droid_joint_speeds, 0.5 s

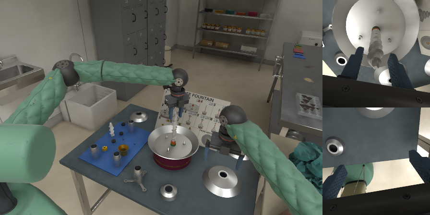R joints 103 80 -82 126 -76 105 -132, 553 -440 273, 0 0 -100, 0 -100 0, 110. L joints 111 9 -99 83 111 -87 -60, 772 -181 279, 0 0 -100, 74 -68 0, 44. Torso joints 480. Base. Camera -77 -417 885, 79 29 -54, 36 -93 3

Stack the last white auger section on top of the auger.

[0.00, -0.01, 0.00, 0.00, 0.00, 0.00, 0.00, 0.00, 0.07, 0.12, 0.03, -0.05, 0.05, -0.11, -0.07, 0.57, -0.002, 0.000, 0.000, 0.000]
